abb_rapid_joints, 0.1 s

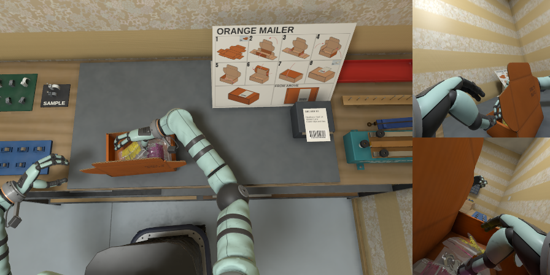R joints 48 17 -31 64 125 -84 -30, 478 31 852, -36 48 -80, 19 88 44, 81, tips 15 -8 103, 18 88 105, 3 89 105. L joints 0 29 12 125 109 -67 8, 399 194 975, 14 -80 -58, -79 26 -55, 42, tips 13 -12 104, 18 -66 105, 3 -67 105. Torso joints 247. Base. Camera 222 -198 1808, 28 -2 -96, -9 -100 0
T_ROB_R: MoveAbsJ [48.3,17.1,-31.2,64.2,125.3,-83.9,-29.8], vmax, fine, tool0;
T_ROB_R: g_MoveTo 80.6;
T_ROB_R: Set_thumb [15.5,-7.9,103.2];
T_ROB_R: Set_index [17.8,88.0,104.6];
T_ROB_R: Set_middle [3.2,88.9,105.1];
T_ROB_L: MoveAbsJ [0.1,28.6,11.8,125.5,109.3,-66.6,7.5], vmax, fine, tool0;
T_ROB_L: g_MoveTo 41.8;
T_ROB_L: Set_thumb [12.5,-12.2,104.2];
T_ROB_L: Set_index [17.6,-66.4,105.4];
T_ROB_L: Set_middle [3.2,-66.7,105.3];
Set_torso [247.1];
Set_base [0.0,0.0,0.0];

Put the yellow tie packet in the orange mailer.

T_ROB_R: MoveAbsJ [48.7,18.4,-31.4,67.1,124.7,-83.6,-27.6], vmax, fine, tool0;
T_ROB_R: g_MoveTo 59.7;
T_ROB_R: Set_thumb [12.5,6.1,104.2];
T_ROB_R: Set_index [17.8,76.0,105.6];
T_ROB_R: Set_middle [3.2,76.9,105.1];
T_ROB_L: g_MoveTo 42.1;
T_ROB_L: Set_thumb [12.6,-11.9,104.2];
T_ROB_L: Set_index [17.6,-66.5,105.4];
T_ROB_L: Set_middle [3.3,-66.3,105.0];
Set_base [0.1,0.0,0.0];
